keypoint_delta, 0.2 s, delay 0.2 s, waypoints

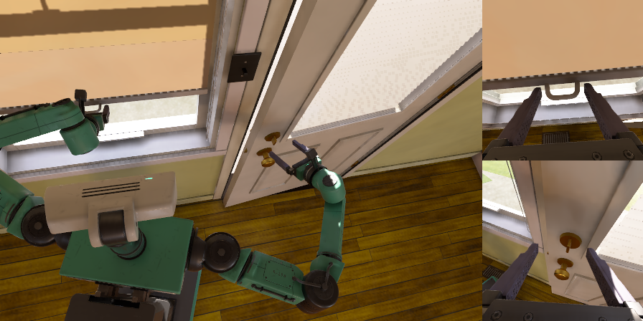R 298 1047 456, -42 56 71, 86 0 51, 80. L -288 957 503, -15 71 69, 98 1 21, 70. Camera 2117, 14 92 36, 99 -15 0

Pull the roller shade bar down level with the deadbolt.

R500499500501502500501500499 L500500500461500491539501508
